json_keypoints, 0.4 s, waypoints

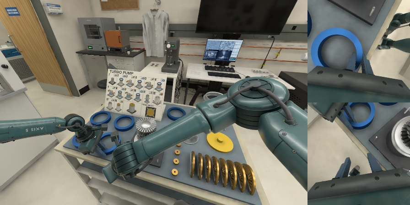R 314 193 89, 26 39 -88, 83 -56 0, 51. L 394 321 28, 6 -33 -94, -98 -18 0, 17. Base. Head 11 34. Camera 116 18 547, 81 16 -57, 20 -98 0
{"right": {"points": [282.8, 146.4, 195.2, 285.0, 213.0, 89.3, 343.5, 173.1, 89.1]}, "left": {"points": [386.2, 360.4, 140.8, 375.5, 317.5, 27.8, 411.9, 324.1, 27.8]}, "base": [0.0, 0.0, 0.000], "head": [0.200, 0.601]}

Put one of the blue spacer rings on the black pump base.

{"right": {"points": [282.6, 146.3, 195.3, 284.9, 212.9, 89.4, 343.4, 173.1, 89.2]}, "left": {"points": [382.8, 361.2, 167.9, 377.2, 321.4, 54.4, 397.3, 323.3, 54.5]}, "base": [-0.2, 0.2, 0.000]}
